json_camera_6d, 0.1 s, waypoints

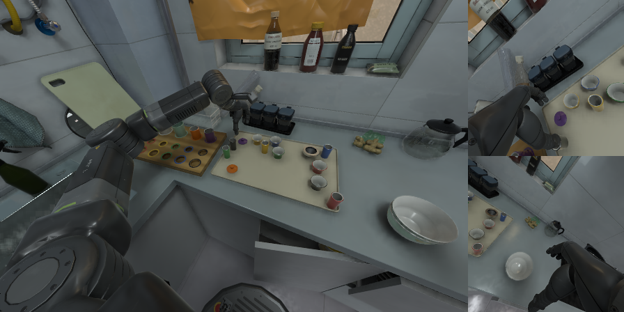R 428 60 199, 8 71 70, 52 -63 58, 96, tips 15 -12 123, 21 106 124, 4 106 125, -13 107 122, -28 104 102. L 29 -123 638, 10 71 70, -45 66 -60, 70, tips 15 -4 124, 24 -89 125, 7 -89 125, -10 -40 66, -22 -39 59. Base. Head 32 37. Camera 1272, -8 -71 -70
{"right": {"position": [0.428, 0.060, 0.199], "rotation": [-0.852, -0.314, 0.418, 0.517, -0.630, 0.579], "gripper": 0.096, "thumb": [0.015, -0.012, 0.123], "index": [0.021, 0.106, 0.124], "middle": [0.004, 0.106, 0.125], "ring": [-0.013, 0.107, 0.122], "little": [-0.028, 0.104, 0.102]}, "left": {"position": [0.029, -0.123, 0.638], "rotation": [0.890, 0.254, -0.378, -0.445, 0.661, -0.604], "gripper": 0.070, "thumb": [0.015, -0.004, 0.124], "index": [0.024, -0.089, 0.125], "middle": [0.007, -0.089, 0.125], "ring": [-0.010, -0.040, 0.066], "little": [-0.022, -0.039, 0.059]}, "base": [0.000, 0.000, 0.000], "head": [0.550, 0.644]}

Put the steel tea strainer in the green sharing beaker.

{"right": {"position": [0.429, 0.061, 0.199], "rotation": [-0.852, -0.315, 0.418, 0.517, -0.631, 0.578], "gripper": 0.096, "thumb": [0.015, -0.012, 0.123], "index": [0.021, 0.106, 0.124], "middle": [0.004, 0.106, 0.125], "ring": [-0.013, 0.107, 0.122], "little": [-0.028, 0.104, 0.102]}, "left": {"position": [0.127, -0.102, 0.612], "rotation": [0.852, 0.306, -0.424, -0.514, 0.638, -0.574], "gripper": 0.070, "thumb": [0.015, -0.004, 0.124], "index": [0.024, -0.090, 0.125], "middle": [0.007, -0.088, 0.125], "ring": [-0.010, -0.040, 0.066], "little": [-0.021, -0.039, 0.059]}, "base": [0.000, 0.000, 0.000], "head": [0.542, 0.644]}
